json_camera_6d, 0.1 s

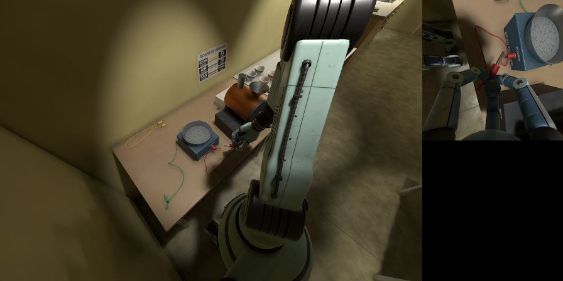R 119 21 739, -52 53 67, -8 -81 58, 14, tips 0 -15 141, -1 9 143, 18 -10 95. Base. Camera 772, 0 -58 -82
{"arm": {"position": [0.119, 0.021, 0.739], "rotation": [-0.850, -0.250, -0.464, -0.080, -0.808, 0.583], "gripper": 0.014, "thumb": [0.000, -0.015, 0.141], "index": [-0.001, 0.009, 0.143], "middle": [0.018, -0.010, 0.095]}, "base": [0.000, 0.000, 0.000]}

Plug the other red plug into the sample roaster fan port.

{"arm": {"position": [0.166, 0.020, 0.761], "rotation": [-0.843, -0.424, -0.331, 0.175, -0.798, 0.576], "gripper": 0.000, "thumb": [0.000, -0.004, 0.135], "index": [-0.004, -0.006, 0.138], "middle": [0.018, -0.010, 0.096]}, "base": [0.000, 0.000, 0.000]}
